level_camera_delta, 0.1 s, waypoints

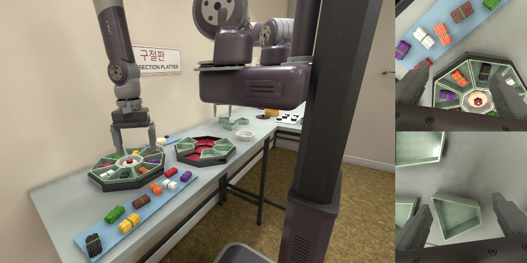R 163 304 1212, 0 100 0, -99 0 15, 91. L -196 222 499, 0 100 0, -100 0 -8, 91. Base. Camera 372, -1 33 94, 100 4 0

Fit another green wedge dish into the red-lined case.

R518507536501503499500 L500500500500501501500 B500499500
